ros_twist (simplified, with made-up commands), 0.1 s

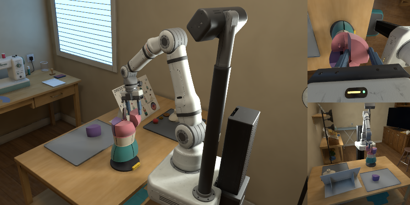R 432 -102 314, -26 13 -96, -96 -14 25, 54. Base. Camera -305 964 977, 46 -78 -42, -86 -52 4

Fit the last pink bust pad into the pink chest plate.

twist: {linear: {x: -0.003, y: 0.002, z: -0.005}, angular: {x: 0.00, y: 0.00, z: 0.00}}
gripper: {position: 0.048}
cmd_vel: {linear: {x: 0.000, y: 0.000}, angular: {z: 0.00}}
